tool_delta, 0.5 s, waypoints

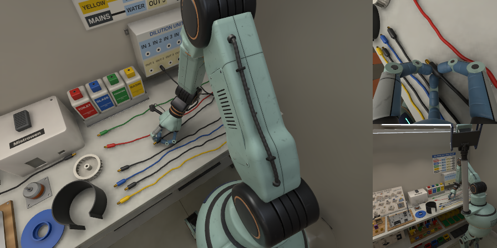R -115 683 346, -49 79 -37, 63 62 48, 13, tips 0 -14 130, 14 6 132, -13 5 132. Base. Head -32 58. Camera 695, 0 85 53, 100 0 0

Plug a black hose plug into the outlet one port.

R500479474500500500487t500502499i490497494m512496493 B500500500
